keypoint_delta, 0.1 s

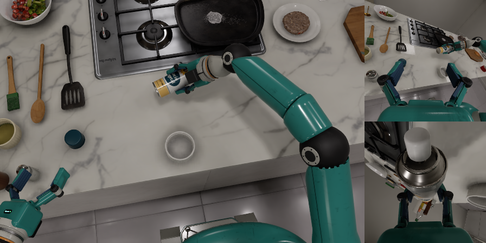R -19 844 448, -64 75 14, 41 49 -77, 51. L -293 673 141, 21 36 91, 92 -38 -7, 96. Camera 954, 0 94 35, 100 0 0

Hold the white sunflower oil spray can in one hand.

R502497497495499481500498510 L500500500
